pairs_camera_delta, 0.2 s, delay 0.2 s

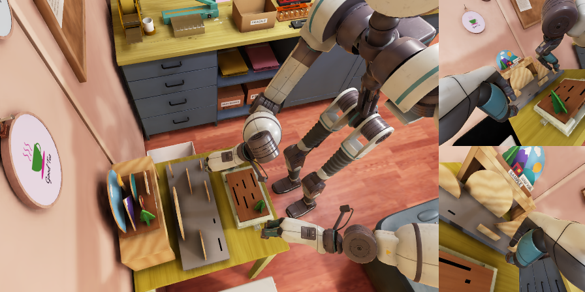R -12 88 1067, -18 29 94, -98 1 -19, 7, tips 21 39 153, 23 78 155, 9 54 93. L 169 274 884, -46 34 82, 88 33 35, 13, tips 21 -41 153, 30 -74 155, 6 -75 154. Base. Camera 1039, 1 -53 -85

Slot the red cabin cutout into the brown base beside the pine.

R: position x=-46 y=-29 z=-4 rotation rx=+10.7 ry=-2.3 rz=+3.4 grip=-1 thumb thumb_x=+0 thumb_y=+0 thumb_z=+0 index index_x=+0 index_y=-1 index_z=+0 middle middle_x=+0 middle_y=+0 middle_z=+0 | L: position x=+0 y=+0 z=+0 grip=+1 thumb thumb_x=+0 thumb_y=+0 thumb_z=+0 index index_x=+0 index_y=+0 index_z=+0 middle middle_x=+0 middle_y=+1 middle_z=+0 | base forward=+0 left=+0 turn_left=+0.0
